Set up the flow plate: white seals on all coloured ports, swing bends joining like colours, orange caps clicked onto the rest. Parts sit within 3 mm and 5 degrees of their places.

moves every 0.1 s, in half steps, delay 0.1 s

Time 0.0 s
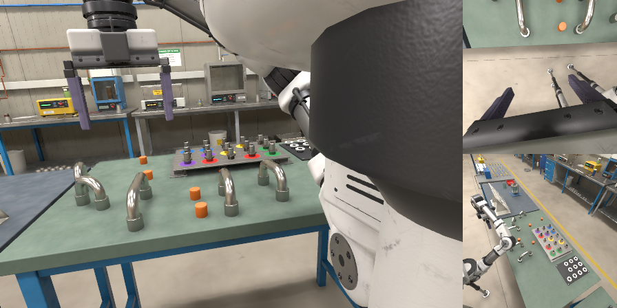C517 R462517345500600500594500535110e533501382

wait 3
R500502500e501496504
Re503492506
Re503488508
Re504486510
Re504484510
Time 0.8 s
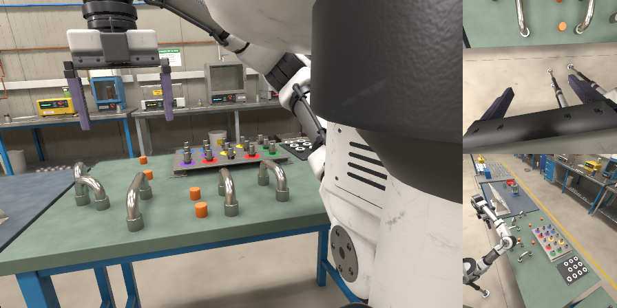C517 R462517345500600500594500535110e533499383

Re506482509
Re506482511
Re504478512
Re504478513
Re504476513
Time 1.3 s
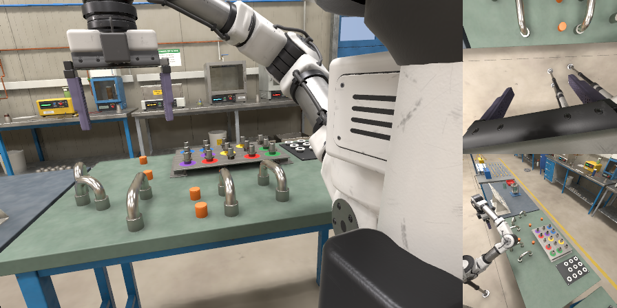C517 R462517345500600500594499535110e535494386

R498502500e504474513
Re506474511
Re504476512
R500500502e504476512
Re504474512
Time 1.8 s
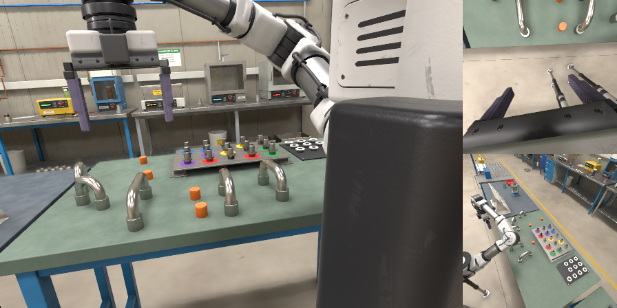C517 R462517345500600500594499535110e536488389

Re504474510
Re504474510
Re504474510
Re502474510
R500498500e501476508
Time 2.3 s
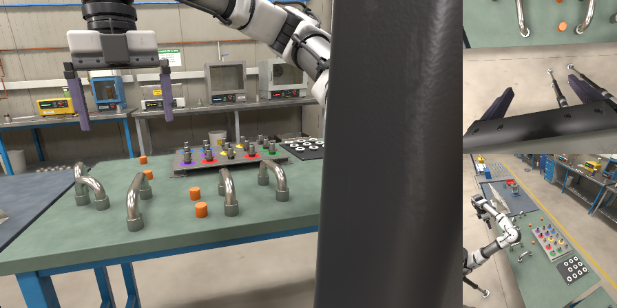C517 R462517345500600500594500535110e537481391

Re501478506
Re501480506
Re501482504
R498498500e501486504
Re500490502
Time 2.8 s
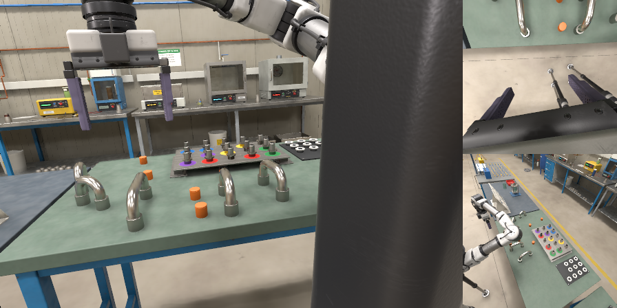C517 R462517345500600500594500535110e537476393

Re500490502
hold
hold
hold
hold
B501500499
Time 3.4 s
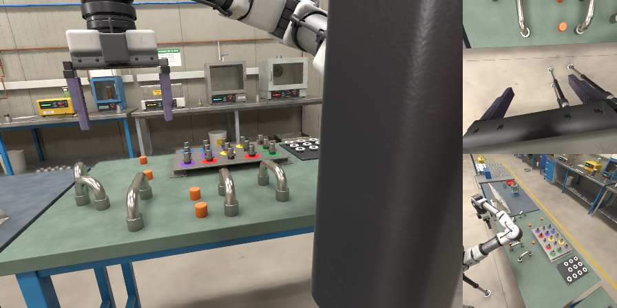C517 R462517345500600500594500535110e537474394

B506496495
B517488488
B530479480
B541472472
B548467467
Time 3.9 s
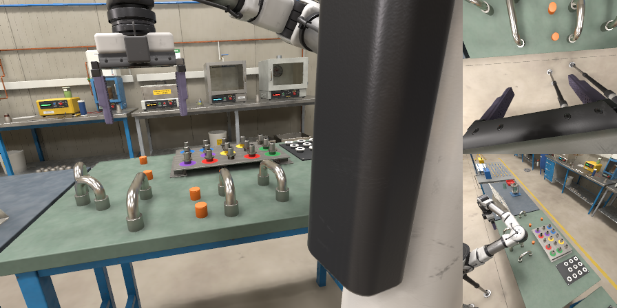C517 R468516359500600500595499532110e543474401

B551464464
B550465464
B546468467
B538473473
B528480480
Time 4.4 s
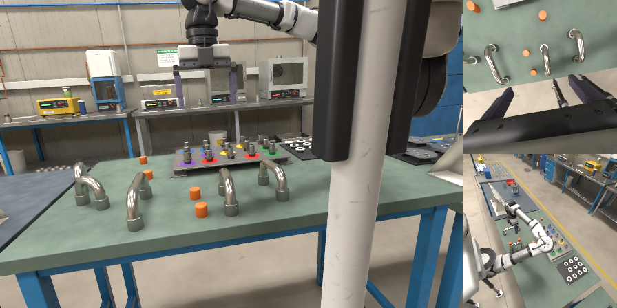C517 R491517400500600500598500520110e570474432

B515489489
hold
hold
hold
hold
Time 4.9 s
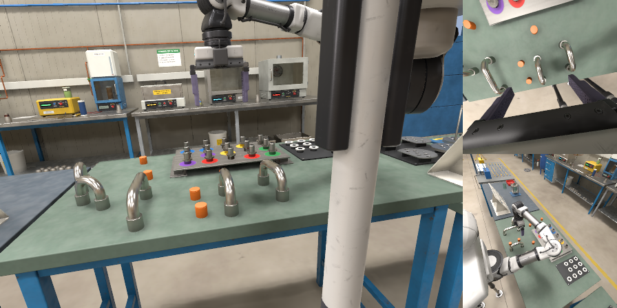C517 R496516408500600500599500517110e579474441

hold
hold
hold
hold
hold
R514500510
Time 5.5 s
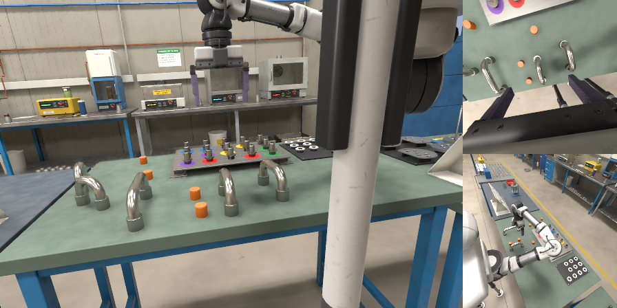C517 R496517408500600500599500517110e579474441

R530500523500502500460
R558500543500502500460
R576500556500502500460
R588500565500502500460e603526483
R590500566500504500460e610502464
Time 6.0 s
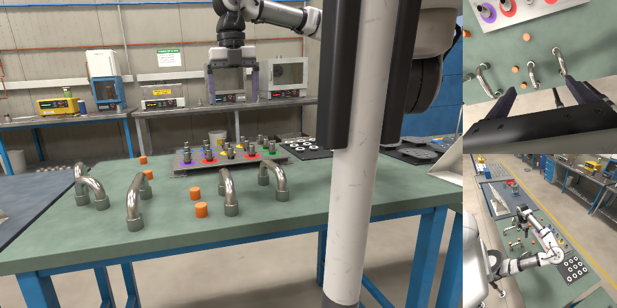C517 R507517416500600500599500516092e592478440

R590500566500504500471e604498456
R590500566500504498500e597494449
R590500566e588494447
R590500566502504498500e581500448
R590498566502504500500e573490441
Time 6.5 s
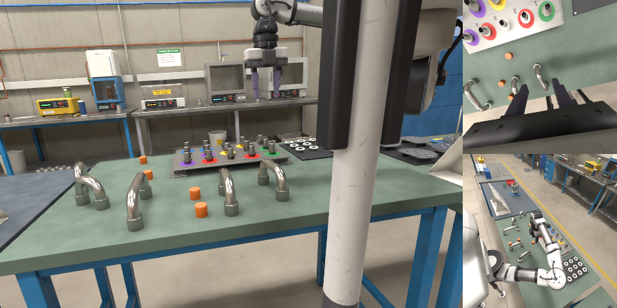C517 R530517433500600499599500513048e618479429

R590500566500504500500e566496444
R592500566e555508452
R590504566500504498500e547506456
R586520565e543496452
R581538562502504500500e538510461
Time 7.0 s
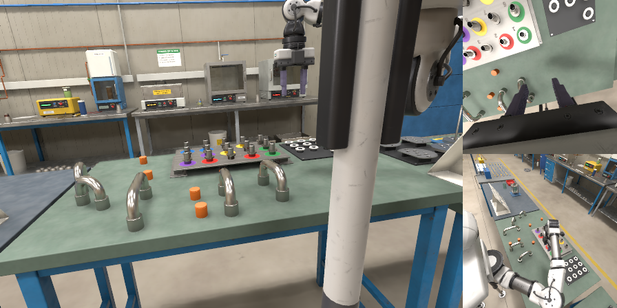C517 R553517450500600499599500510048e634479416

R576554556
R572566555502502500500
R569570551500502498500
R569570551500504498500
R569570551
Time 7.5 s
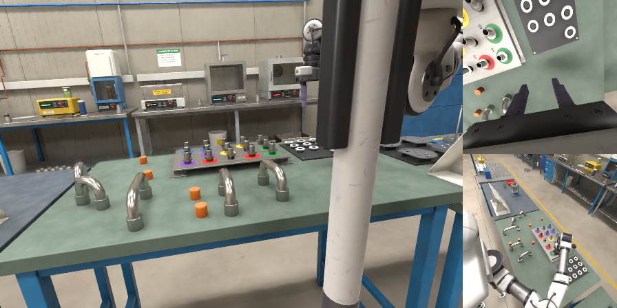C517 R572531465500600499600500508048e642487409

R571572551502502500500
R569570551502504500500
R569570551
R569570551
R567570550500502500500
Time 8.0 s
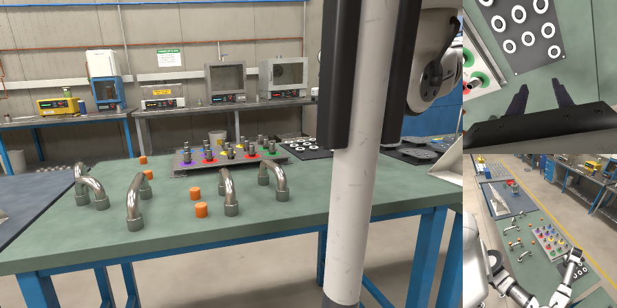C517 R590549478500600499600500505048e646498407

R553560540
R539546528502502500500
R521524517
hold
hold
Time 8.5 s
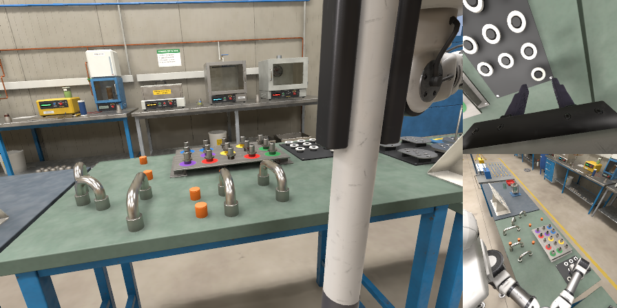C517 R602562487500600500600500504048e646505407

R498500500
R500500500
hold
R500502500
R498518500
R496536503
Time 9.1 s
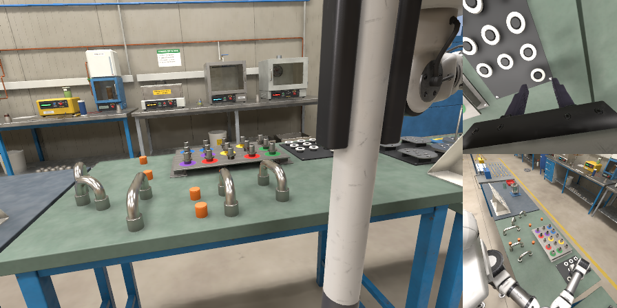C517 R602563487500600500600500504048e646505407

R494544503
R494544503
R496536501
R498526500
R500520500
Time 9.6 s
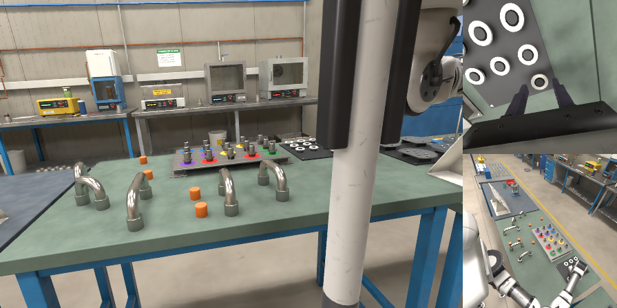C517 R601572488500600500600500504048e646509408

R500516500
R500510500
R500504500
R500502500
R500500500500500500477
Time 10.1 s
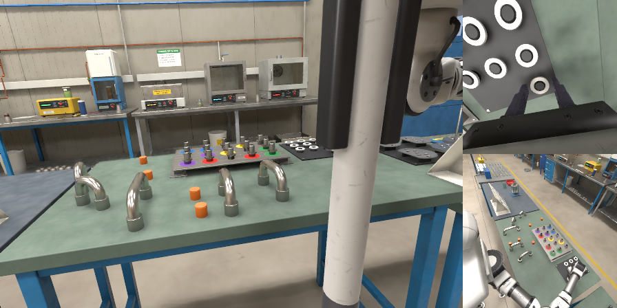C517 R601576487500600500600500504048e646511408

R500500500
hold
hold
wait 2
R500498500
R496484501
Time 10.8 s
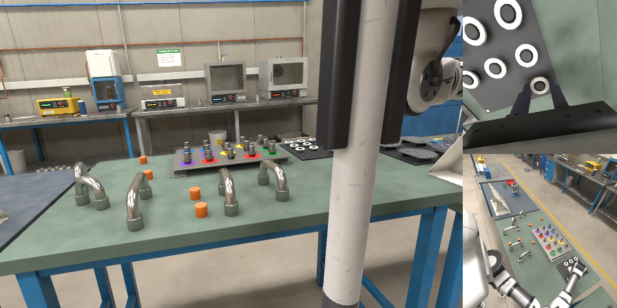C517 R601576487500600500600500504036e646511408

R490466500
R469444495
R443430489
R423432486
R410446484
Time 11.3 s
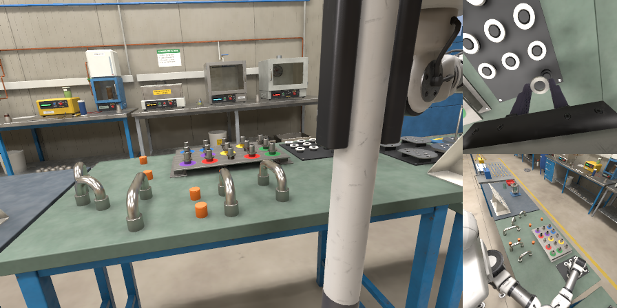C517 R595566487500600500600500504036e644506410

R400468484
R396486483
R394498483
R392500483
R392500481e451506547
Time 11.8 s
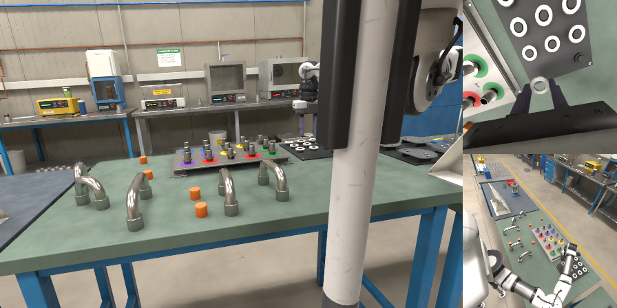C517 R570558482501600500600499504036e636501420

R393500481
R396500483
R402500484
R427502488
R456504493
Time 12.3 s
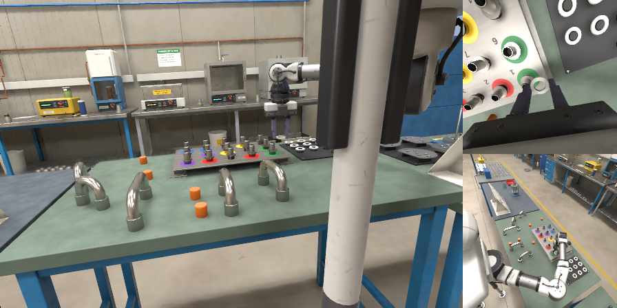C517 R543558478501600500600499504036e622501432

R481502497
hold
R498500500
hold
hold
hold
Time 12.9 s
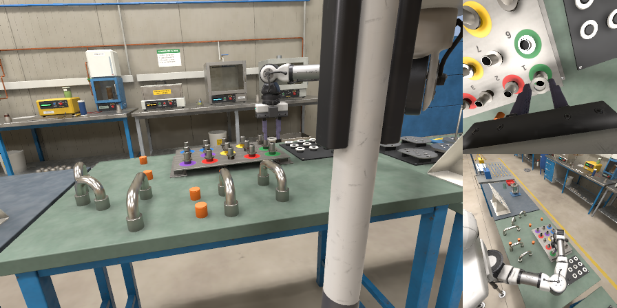C517 R537558477500600500600500504036e618501435

R504510497
R504520497498500502500
R502524498
R500524500
R500528500
R502532500
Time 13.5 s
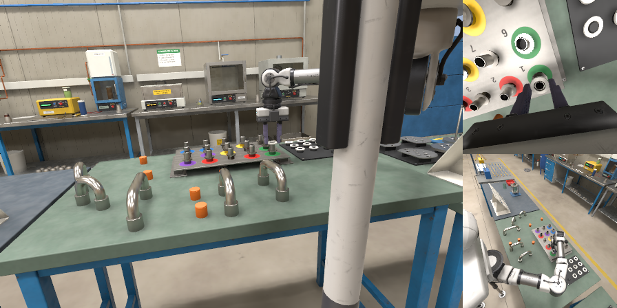C517 R538563476499600499600501504036e618504434

R502528500
R500518502
R500508502
hold
hold
